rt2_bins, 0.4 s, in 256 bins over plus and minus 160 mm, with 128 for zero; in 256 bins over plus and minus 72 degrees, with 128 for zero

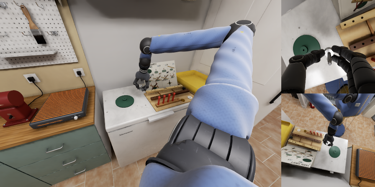R 571 -597 155, 25 -12 -96, -82 -56 -14, 16, tips 0 -20 176, 15 19 178, -15 18 178. Base. Head -49 35. Camera 111 -75 589, 54 -61 -58, -75 -66 0

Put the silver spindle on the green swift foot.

0 156 151 120 131 137 156 253 128 128 128 128 128 128 128 128 128 128 128 128 128 128
